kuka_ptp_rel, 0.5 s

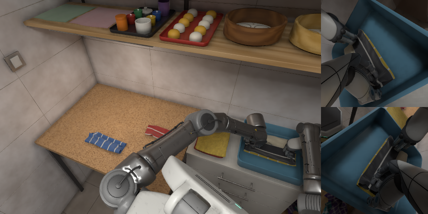R joints 52 29 -15 60 49 -94 -80, 770 -361 851, 19 -39 -90, 2 92 -40, 31, tips 15 27 134, 26 75 135, 7 74 135, -11 43 71. L joints 97 2 -114 51 107 -40 -21, 756 -122 850, 27 42 -87, -18 91 38, 31, tips 15 -28 134, 25 -75 136, 6 -74 136, -11 -43 72. Torso joints 712. Base. Camera -53 -28 1806, 62 37 -69, 46 -88 -5

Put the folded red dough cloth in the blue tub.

R: PTP_REL {A1 0.73, A2 1.07, A3 4.20, A4 3.52, A5 2.90, A6 -4.28, A7 0.59}
L: PTP_REL {A1 4.98, A2 6.57, A3 -0.71, A4 10.59, A5 2.01, A6 6.26, A7 1.92}
L: GRIP(31.0)
